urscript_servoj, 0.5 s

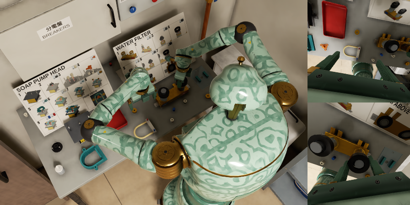R joints 101 17 -126 88 -99 65 -171, 476 -96 106, -1 0 -100, 65 -76 -1, 56. L joints 82 39 -85 111 115 -110 107, 425 153 189, 0 0 -100, 0 -100 0, 110. Torso joints 378. Base. Camera -229 424 1502, 42 -21 -88, -49 -87 -2
servoj([1.7633, 0.2881, -2.2039, 1.5411, -1.7357, 1.1416, -2.9826]) # right
rq_move(125) # right
servoj([1.4318, 0.6867, -1.4891, 1.9420, 2.0026, -1.9177, 1.8677]) # left
rq_move(0) # left
set_torso([0.378])
set_base([0.000, 0.000, 0.0000])

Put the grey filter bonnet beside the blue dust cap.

servoj([1.8261, 0.2784, -2.2472, 1.5641, -1.6636, 1.1122, -2.9907]) # right
rq_move(148) # right
servoj([1.4325, 0.6407, -1.4952, 1.9106, 1.9978, -1.9166, 1.8822]) # left
rq_move(93) # left
set_base([0.000, 0.000, -0.0001])
